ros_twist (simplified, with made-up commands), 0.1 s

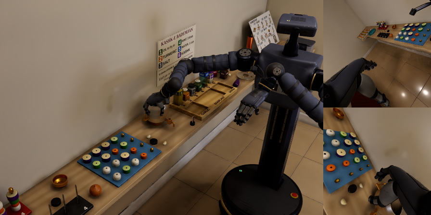R 559 -475 195, -17 -7 -98, 41 -91 -1, 53, tips 15 13 125, 23 81 126, 6 81 125, -10 40 66, -22 39 59. L 545 15 367, 0 0 -100, -93 37 0, 96, tips 15 12 123, 21 -106 124, 4 -106 125, -13 -107 122, -28 -104 102. Base. Camera 1766 466 1192, -68 -51 -53, -60 80 1

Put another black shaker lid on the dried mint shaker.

right_twist: {linear: {x: 0.003, y: 0.003, z: -0.055}, angular: {x: 0.00, y: 0.00, z: 0.00}}
right_gripper: {position: 0.053}
right_thumb: {thumb_x: 0.000, thumb_y: 0.000, thumb_z: 0.000}
right_index: {index_x: 0.000, index_y: 0.000, index_z: 0.000}
right_middle: {middle_x: 0.000, middle_y: 0.000, middle_z: 0.000}
right_ring: {ring_x: 0.000, ring_y: 0.000, ring_z: 0.000}
right_little: {little_x: 0.000, little_y: 0.000, little_z: 0.000}
left_twist: {linear: {x: 0.000, y: 0.000, z: 0.000}, angular: {x: 0.00, y: 0.00, z: 0.00}}
left_gripper: {position: 0.096}
left_thumb: {thumb_x: 0.000, thumb_y: 0.000, thumb_z: 0.000}
left_index: {index_x: 0.000, index_y: 0.000, index_z: 0.000}
left_middle: {middle_x: 0.000, middle_y: 0.000, middle_z: 0.000}
left_ring: {ring_x: 0.000, ring_y: 0.000, ring_z: 0.000}
left_little: {little_x: 0.000, little_y: 0.000, little_z: 0.000}
cmd_vel: {linear: {x: 0.000, y: 0.000}, angular: {z: 0.00}}
